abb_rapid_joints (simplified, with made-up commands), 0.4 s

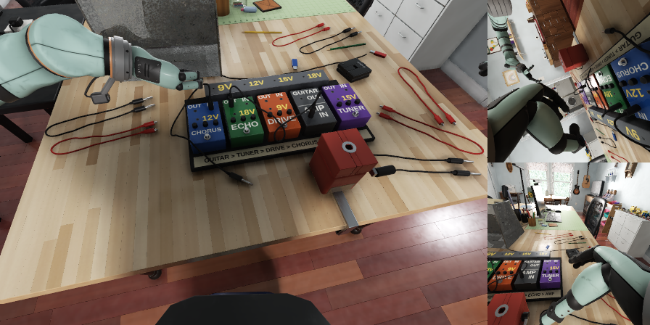R joints 97 131 -80 124 -67 44 -154, 440 -372 270, 18 62 -76, 96 -27 0, 81, tips 13 -10 103, 18 89 104, 3 90 105. L joints 78 70 -57 106 -67 37 64, 578 93 193, 74 -43 -52, 50 87 -1, 13, tips 14 -21 90, 14 -58 92, 5 -36 62. Torso joints 164. Base. Head -1 44. Camera 192 -2 473, 54 -2 -84, -2 -100 1
T_ROB_R: MoveAbsJ [97.3,131.1,-79.8,124.0,-67.3,43.8,-153.5], v10, fine, tool0;
T_ROB_R: g_MoveTo 80.6;
T_ROB_R: Set_thumb [12.6,-10.4,103.3];
T_ROB_R: Set_index [17.8,89.0,104.3];
T_ROB_R: Set_middle [3.4,89.6,105.3];
T_ROB_L: MoveAbsJ [77.6,70.2,-56.8,106.2,-67.3,37.4,63.9], v10, fine, tool0;
T_ROB_L: g_MoveTo 13.5;
T_ROB_L: Set_thumb [13.9,-21.0,90.5];
T_ROB_L: Set_index [14.1,-57.7,91.6];
T_ROB_L: Set_middle [5.3,-36.3,61.9];
Set_torso [163.8];
Set_base [0.0,0.0,0.0];
Set_head [-1.4,44.1];

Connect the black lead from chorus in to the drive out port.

T_ROB_R: MoveAbsJ [97.2,131.0,-80.0,124.0,-67.3,43.6,-153.5], v10, fine, tool0;
T_ROB_L: MoveAbsJ [83.6,68.7,-64.9,107.6,-51.4,32.2,64.4], v150, fine, tool0;
T_ROB_L: g_MoveTo 13.4;
T_ROB_L: Set_thumb [13.7,-20.5,90.4];
T_ROB_L: Set_index [14.0,-58.1,91.4];
T_ROB_L: Set_middle [5.3,-36.7,61.9];
